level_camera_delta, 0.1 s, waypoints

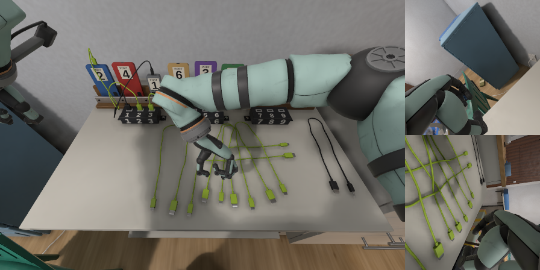R 29 364 166, -10 85 -51, 99 4 -13, 15, tips 14 20 90, 14 59 92, 5 37 62. L -326 221 205, 1 100 0, 100 -1 0, 15, tips 14 -20 90, 14 -59 92, 5 -37 62. Base. Head 0 33. Camera 433, 0 77 63, 100 0 0

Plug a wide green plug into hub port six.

R480531489496509496499t500500500i500500500m500500499 L500500500500500500500t500500500i501499500m500500499 B501501500 E501498
